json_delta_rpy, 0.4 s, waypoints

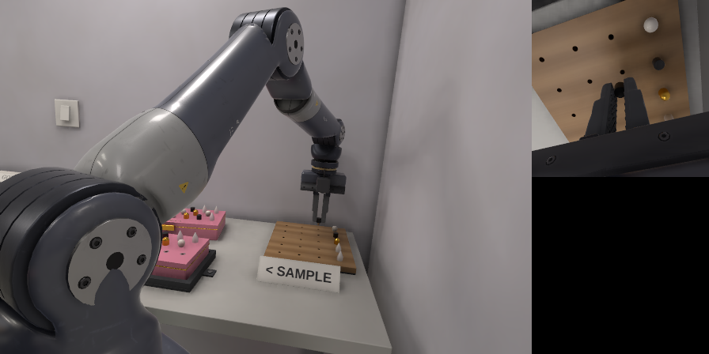R 664 18 928, 1 0 -100, 40 -92 0, 11. Base. Camera -51 -260 1174, 83 52 -19, 54 -84 6

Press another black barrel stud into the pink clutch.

{"arm": {"position": {"x": -62.4, "y": 43.5, "z": 37.5}, "rotation": {"roll": 0.1, "pitch": -0.1, "yaw": 0.0}, "grip": 0.00}, "base": {"forward": 0.7, "left": -0.3, "turn_left": 0.0}}
